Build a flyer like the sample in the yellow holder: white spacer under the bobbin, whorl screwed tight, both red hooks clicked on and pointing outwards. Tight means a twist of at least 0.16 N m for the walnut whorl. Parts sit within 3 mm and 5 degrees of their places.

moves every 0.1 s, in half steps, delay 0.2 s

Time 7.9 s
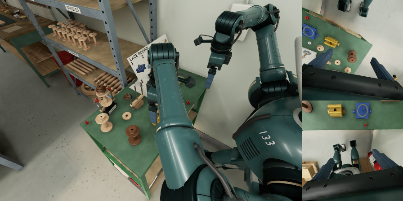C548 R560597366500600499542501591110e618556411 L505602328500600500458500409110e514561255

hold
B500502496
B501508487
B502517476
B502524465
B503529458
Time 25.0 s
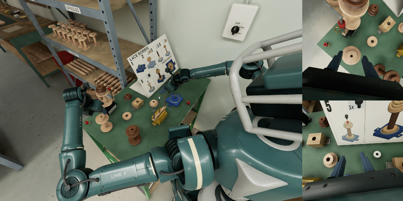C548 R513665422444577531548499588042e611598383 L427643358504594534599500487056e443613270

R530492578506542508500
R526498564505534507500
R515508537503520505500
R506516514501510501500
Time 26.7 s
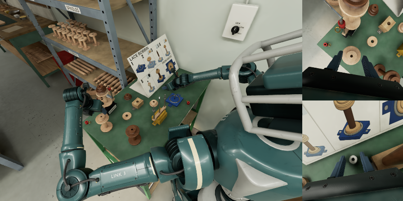C548 R522675441455572553576500565042e608604382 L427643358504594534599500487056e443613270

hold
R500498500500500500460
R500498500500500500460
R501500501500500500460
hold
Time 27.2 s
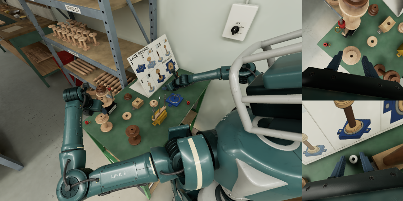C548 R521676441455572553576500565037e607605382 L427643358504594534599500487056e443613270

R500500500
hold
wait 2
R500484497
R500464492500498500500
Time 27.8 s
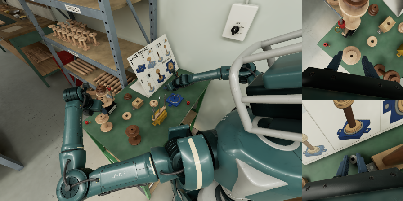C548 R521676441455572553576500565023e607605382 L427643358504594534599500487056e443613270

R495442469500496500500
R488430441500494500500
R483426423501494499500
R481428413499492499500e506430487
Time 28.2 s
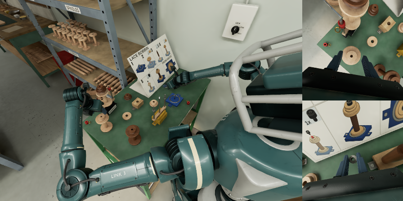C548 R520667436453571552575500567023e609599383 L427643358504594534599500487056e443613270

R481428408499492499500
R480428405500492500500
R480430405500492500500
R479432406499492499500
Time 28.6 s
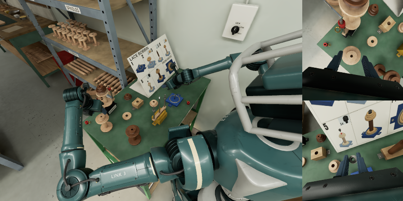C548 R516650418451571550571499571023e611585380 L427643358504594534599500487056e443613270

R478432405499490499500
R479432403500490500500
R479434403500492500500
R478436408500492500500
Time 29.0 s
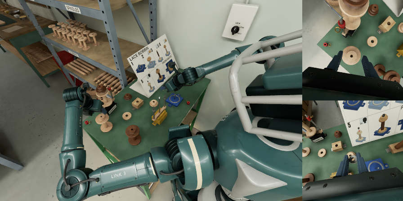C548 R511635397447571546566500575023e611573376 L427643358504594534599500487056e443613270

R480450418500492500500
R485468430500494500500e483472474
R490494457500496500500e486484485
R495514482e490500496
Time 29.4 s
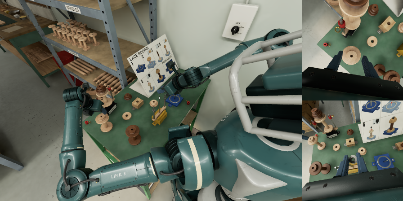C548 R507623378445571544561500579023e608564370 L427643358504594534599500487056e443613270

R499516499e497506503
Re501502501
hold
hold
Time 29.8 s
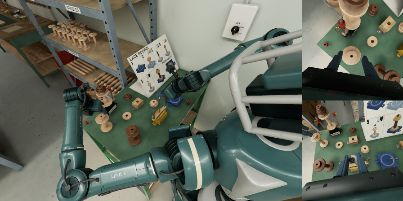C548 R506624374444571543560500580023e606563368 L427643358504594534599500487056e443613270

R497504500499500501500
R493510499
R494514500
R497516500
R500516500
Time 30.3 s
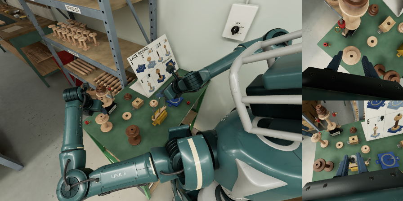C548 R505625374444571542560501580023e605563368 L427643358504594534599500487056e443613270

R500514500
hold
R500502500
hold
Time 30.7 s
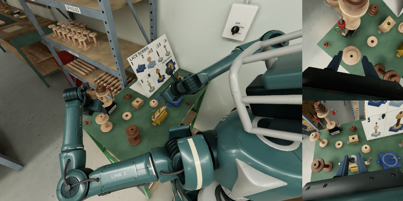C548 R505628374443571542560501580023e604565368 L427643358504594534599500487056e443613270

hold
R500516500
R500532500
R500550500
R501562499
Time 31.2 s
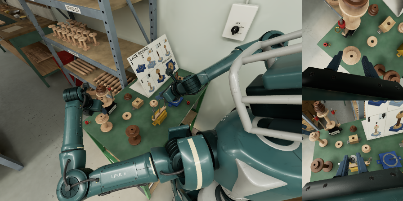C548 R505630374444571542560501580023e604565369 L427643358504594534599500487056e443613270

R501568499
R501568499
R501568499
R501564499
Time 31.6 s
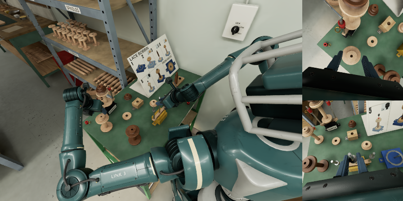C548 R505642374444571543561500580023e600571371 L427643358504594534599500487056e443613270

R500552500
R500540500
R500528500
R500518500
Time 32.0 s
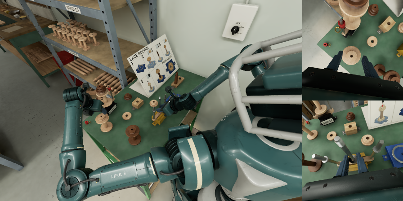C548 R505656374444571543561500580023e597580373 L427643358504594534599500487056e443613270

R500510500
hold
hold
hold
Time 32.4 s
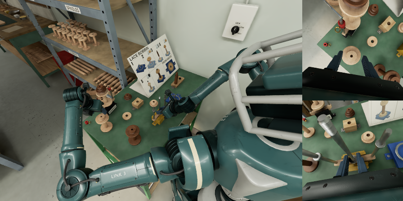C548 R505660374444571543561500580023e596583373 L427643358504594534599500487056e443613270

R500500500499500499520 L500514500
R503498500 L500528500
R512486492 L500540500
R526474486 L500540500
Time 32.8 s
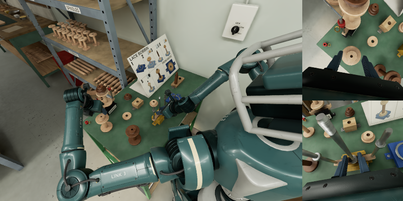C548 R505660374444571542561500579033e595583373 L427645358504594534599500488056e443613270

R553470483494508492500 L501532501
R581478487485520481500 L501520501
R608498502471534469500 L500510500
R626516518460546461500
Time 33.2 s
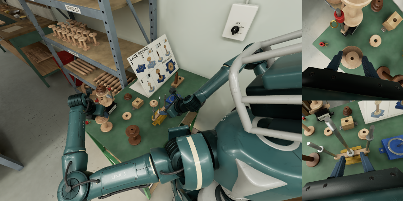C548 R513655371449575542564501577043e600578374 L427653359504594534599500487056e444614269

R628524537449552458500
R619524553441556461500
R595524571436556467500
R573522584436554473500
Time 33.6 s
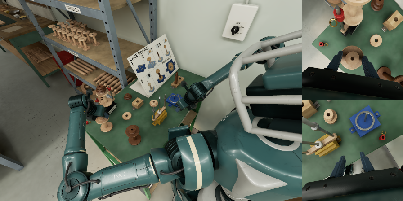C548 R539658376484595526586501551043e612574376 L427653358504594534599500487056e444615268

R550518585444546482500
R533514577454536488500 L500502500
R517518550473522494500
R507524522489510498500
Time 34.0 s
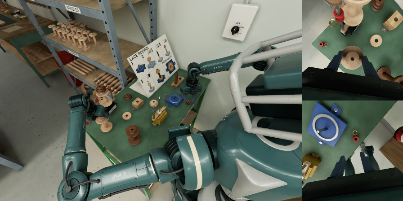C548 R554663393502599483599501517043e622587383 L427653359504594534599500487056e444615268

R502516507499504499500
hold
R499500501
hold
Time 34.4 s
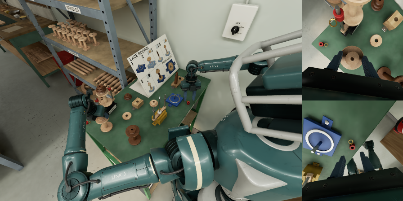C548 R556666398502596474600500509043e621594385 L427654359504594534599500487056e444615268

L500500500500500500460
L500500500500500500460
L500500500500500500460
L500500500500500500460
L500500500500500500490
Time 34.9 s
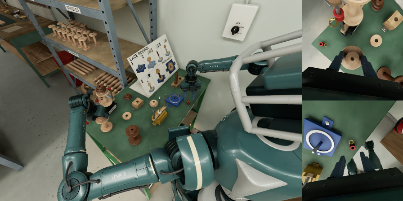C548 R555666398502597474600500509043e621594385 L427654359504594534599500487046e444615268

L500500500500500500490
L500500500500500500490
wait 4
L500482500
L507464501
L534444507
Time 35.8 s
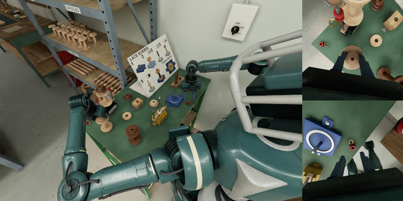C548 R555666398502597474600500509043e621594385 L427654359504594534599500487039e444615268

L562434512
L582430514
L591432515
L596434516
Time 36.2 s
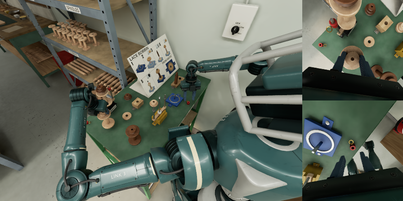C548 R555666398502597474600500509043e621594385 L434643360504594534599500488039e443613270

L597434517
L596434519
L596434519
L594434517e503436548
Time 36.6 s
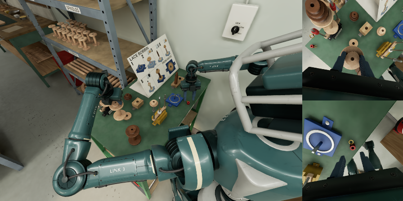C548 R555666398502597474600500509043e621594385 L454629363504594534599500488039e442606276

L596432516e508426548
L596432516e516420549
L597434517
L596436519
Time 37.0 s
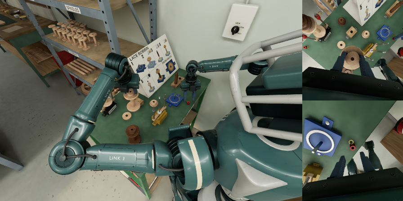C548 R555666398502597474600500509043e621594385 L474614367504594534599500488039e442592286

L594442517
L589464515
L576488514
L546508509
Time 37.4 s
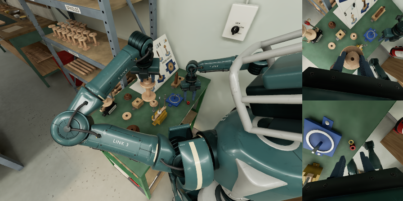C548 R555666398502597474600500509043e621594385 L495600371504594534599500488039e448575298

L521518503e504492504
L506514500
hold
hold
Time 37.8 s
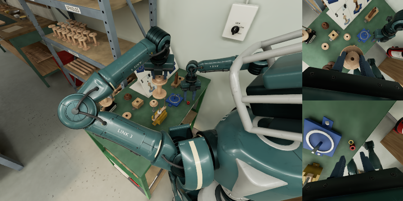C548 R555666398502597474600500509043e621594385 L506601373504594534599500488039e452569303

L499508501
L499518501
L500522503
L500520503
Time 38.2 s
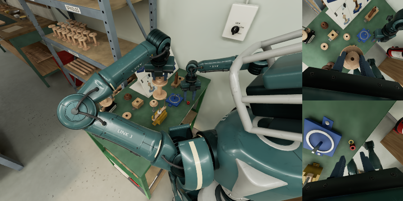C548 R555666398502597474600500509043e621594385 L506603373504594534599500488039e452570303

L500518500
L500516500
L500510500
hold
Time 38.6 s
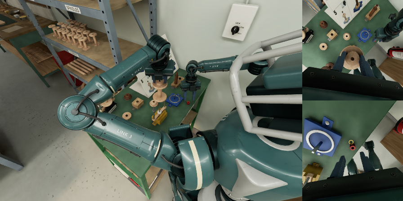C548 R555666398502597474600500509043e621594385 L506607373504594534599500488039e451571304

hold
hold
L500518500
L500538500
L500558500
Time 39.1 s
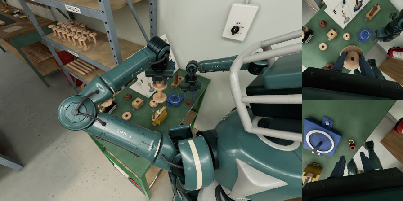C548 R555666398502597474600500509043e621594385 L506608373504594534599500488039e451572304

L500570500
L500578500e492522500
L500576500
L500564500
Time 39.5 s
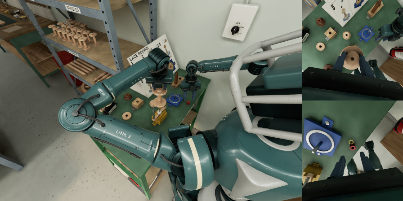C548 R555666398502597474600500509043e621594385 L506619373504594534599500488039e449576304

L500552500
L500538500
L500524500
L500510500
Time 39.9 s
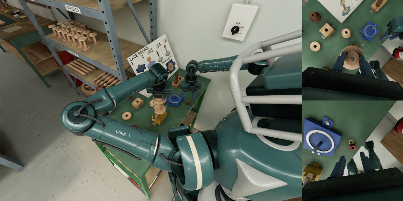C548 R555666398502597474600500509043e621594385 L506633373504594534599500488039e448580305

hold
L500502500
hold
L500502500500500500517
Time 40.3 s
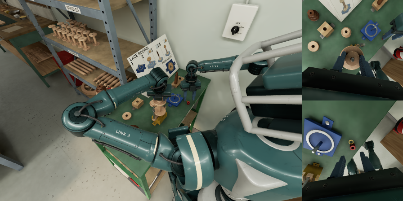C548 R555666398502597474600500509043e621594385 L506637373504594534599500488039e447582305

hold
hold
hold
L499498501
